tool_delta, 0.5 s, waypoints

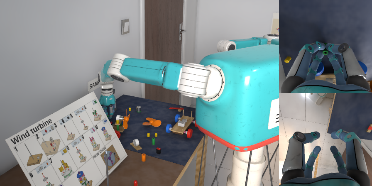R 412 530 1373, 0 100 -1, -46 0 89, 37, tips 0 -25 123, 25 0 123, 0 25 124, -25 0 123. L -167 664 1342, 0 100 1, 85 0 52, 7, tips 0 10 123, 10 0 123, 0 -10 123, -10 0 123. Base. Camera 689, 0 37 93, 100 1 0

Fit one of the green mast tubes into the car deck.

R500500500500500500501t500500500i500500500m500500500r500500500 L477529464500500502493t500491495i486500492m500513493r514500492 B500500500
